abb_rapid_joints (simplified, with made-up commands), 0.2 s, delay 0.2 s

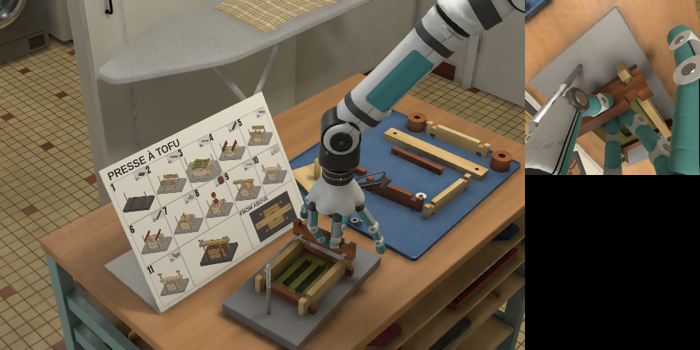R joints -32 51 90 0 38 -56, 557 308 100, 0 0 -100, 5 100 0, 8, tips 0 -12 146, 89 -29 145, 7 10 146, -7 10 145, -89 -29 145. Torso joints 888. Base. Camera 15 1333 1086, 46 -67 -59, -82 -57 -1
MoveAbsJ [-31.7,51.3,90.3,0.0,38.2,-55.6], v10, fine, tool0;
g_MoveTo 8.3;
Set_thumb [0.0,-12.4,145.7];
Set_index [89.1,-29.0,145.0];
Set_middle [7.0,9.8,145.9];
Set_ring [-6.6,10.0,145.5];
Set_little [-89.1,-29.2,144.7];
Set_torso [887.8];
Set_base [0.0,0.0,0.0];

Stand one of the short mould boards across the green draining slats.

MoveAbsJ [-31.7,52.2,89.9,0.0,37.8,-54.7], v30, fine, tool0;
g_MoveTo 0.0;
Set_thumb [0.0,4.2,135.0];
Set_index [88.8,-28.9,145.1];
Set_middle [2.1,-3.2,137.8];
Set_ring [-1.5,-3.0,137.4];
Set_little [-89.1,-29.3,144.7];
